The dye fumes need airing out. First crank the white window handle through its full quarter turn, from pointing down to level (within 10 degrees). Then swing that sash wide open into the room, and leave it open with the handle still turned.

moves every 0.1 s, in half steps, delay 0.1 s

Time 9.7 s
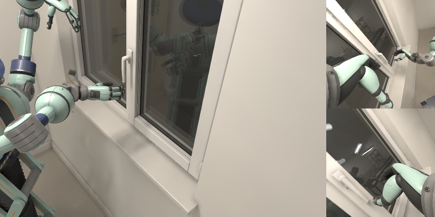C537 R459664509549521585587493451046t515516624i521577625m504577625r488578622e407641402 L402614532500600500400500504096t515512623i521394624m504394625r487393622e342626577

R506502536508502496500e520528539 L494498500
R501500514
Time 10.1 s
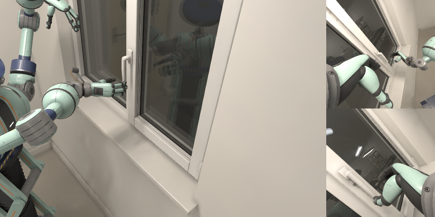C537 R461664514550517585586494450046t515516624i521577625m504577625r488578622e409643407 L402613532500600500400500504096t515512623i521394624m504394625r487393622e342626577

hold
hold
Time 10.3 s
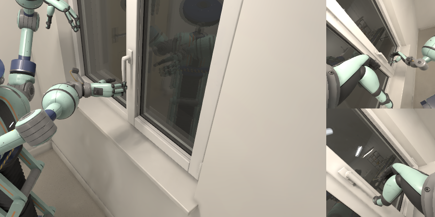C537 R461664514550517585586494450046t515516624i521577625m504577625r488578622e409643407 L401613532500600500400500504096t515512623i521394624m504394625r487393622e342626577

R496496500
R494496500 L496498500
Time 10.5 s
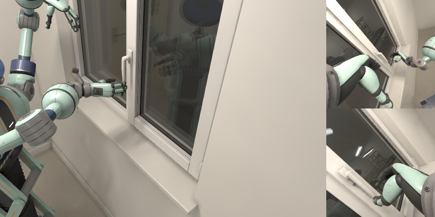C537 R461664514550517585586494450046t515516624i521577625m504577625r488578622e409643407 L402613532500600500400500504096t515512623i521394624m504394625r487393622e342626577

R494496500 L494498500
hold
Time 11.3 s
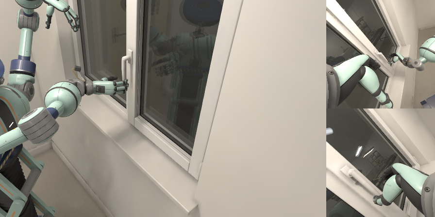C537 R464664522550516585586494450034t515522624i521570625m504571625r488571622e410645414 L401613532500600500400500504096t515512623i521394624m504394625r487393622e341626577

R518504545t500510500i500489500m500489500r500489500e528562537
R516502535500500498500t500510500i500495500m500493500r500495500e525558531
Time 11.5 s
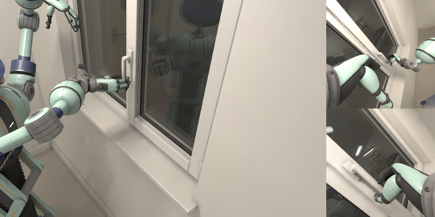C537 R466664526550516585586494450024t515527624i521565626m504566625r488566622e412651418 L401613532500600500400500504096t515512623i521394624m504394625r487393622e342626577

R507502518t500503500i500495500m500495500r500495500e517540519
R500502506t500503500i500497500m500497500r500497500
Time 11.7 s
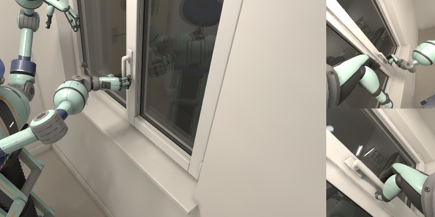C537 R468665528551516585586494450016t515531624i521563625m504562625r488564622e413654420 L401613532500600500400500504096t515512623i521394624m504394625r487393622e342626577

Rt500499500i500499500m500499500
R494498500t500508498i500495498m500498499r500495500 L494498500
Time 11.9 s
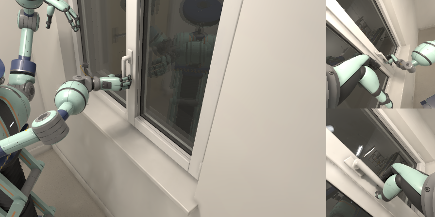C537 R468665528551516585586494450015t515531624i521561626m504561625r488561622e413654420 L401613532500600500400500504096t515512623i521394624m504394625r487393622e341626577

Rt500501500i500498500m500499500r500498500
Rt500503500i500497500m500496500r500497500
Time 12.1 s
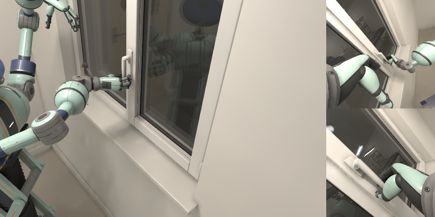C537 R467665528550516585586494450010t515535624i521558625m504560625r488559622e413654420 L401613532500600500400500504096t515512623i521394624m504394625r487393622e341626577

Rt500501501
Rt500501500m500499500
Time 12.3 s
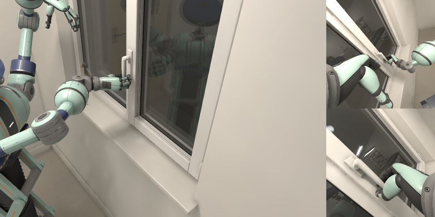C537 R467665528550516585586494450008t515535624i521558625m504558625r488558622e413654420 L401613532500600500400500504096t515512623i521394624m504394625r487393622e341626577

Rt501516495i499490497m500496498
R498498498t499500500i500499500m500499500
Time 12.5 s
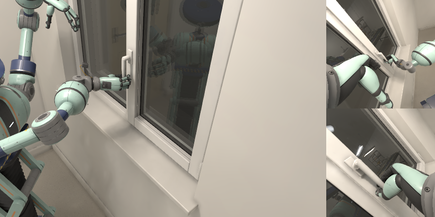C537 R467665528550516585586494450000t516541622i520553624m504556624r488557622e413654420 L401613532500600500400500504096t515512623i521394624m504394625r487393622e341626577

R506498490t500504499i500499500m500499500
R517498479498500498500t501507498i500497499m500498500r500495500
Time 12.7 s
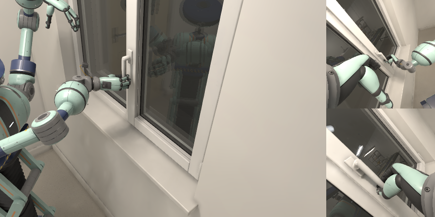C537 R468665527550516585586494450002t515538623i521554625m504556625r488557622e413654419 L401613532500600500400500504096t515512623i521394624m504394625r487393622e341626577

R525498471494500498500t501510497i500496498m500498499
R536496462492502496500m500498499r500495500
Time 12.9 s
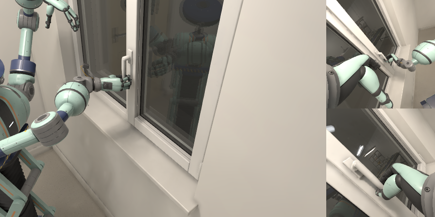C537 R469665527549517585587492451005t516533625i521551623m504554624r488554622e414654417 L401613533500600499400500504096t515512623i521394624m504394625r487393622e341626577

R544494454492502494500t499504500i501505502m500502501r500503500e513520469
R553490446490504494500t498510499e512518467
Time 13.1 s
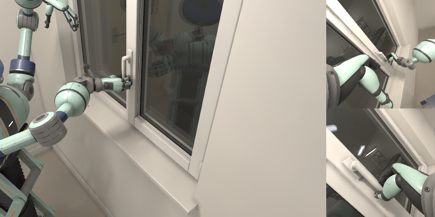C537 R471664525549519585587488452015t516523626i521551623m504554624r488553622e414654415 L399613533500600499400500504096t515512623i521394624m504394625r487393622e342626577

R559486441486504491500t498518497i500505502
R559482439482504489500t498531495
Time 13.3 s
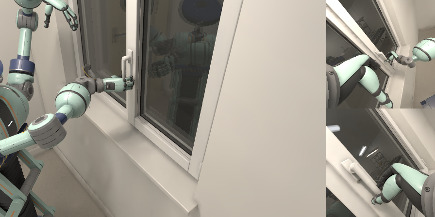C537 R473664523550522584586482453033t516508627i521556625m504556625r488556622e414654413 L399613533500600499400500504096t515512623i521394624m504394625r487393622e342626577

R557474439479504487500t498541494
R555468441475504485500t499546492
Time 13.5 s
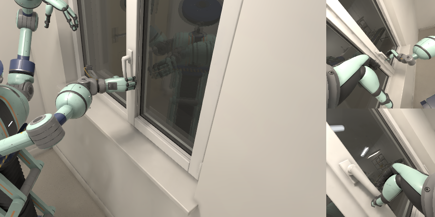C537 R477662520552528581585471456032t513510627i521556625m504556625r488557622e413652412 L400613533500600499400500504096t515512623i521394624m504394625r487393622e342626577

R551462442473506483500t502550489
R547456446473506483500t504552487
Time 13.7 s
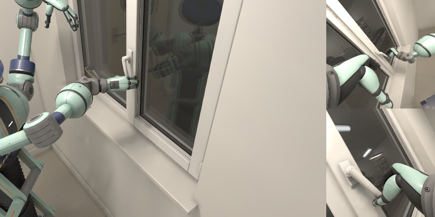C537 R478660517554532578583463458027t511514627i521556625m504556625r488557622e412649410 L400613533500600499400500504096t515512623i521394624m504394625r487393622e342626577

R542452450473506483500t505550486
R540450454473506481500
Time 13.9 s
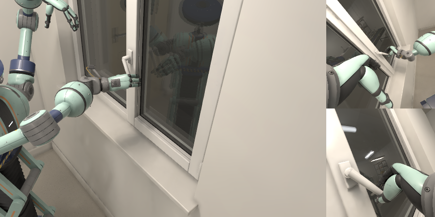C537 R481658515557536574580453462019t509523626i521556625m504556625r488557622e410645410 L400613533500600499400500504096t515512623i521394624m504394625r487393622e342626577

R534446460473506481500t507541487
R530444463473506481500t508538488
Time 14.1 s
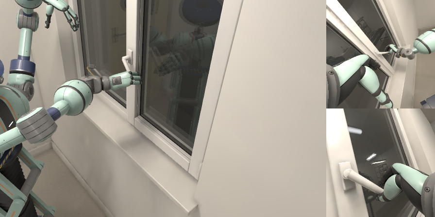C537 R483654513561541568575442468015t508526625i521556625m504556625r488557622e408642409 L400613533500600499400500504096t515512623i521394624m504394625r487393622e342626577

R526442467473506481500
R521438469473508481500t510536489
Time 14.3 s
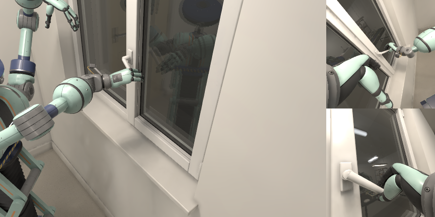C537 R484652512564543564571435472015t508526625i521556625m504556625r488557622e406640410 L401613533500600499400500504096t515512623i521394624m504394625r487393622e342626577

R519434473473508481500t510536489e490488508
R515432477473508481500t511536489e492490508
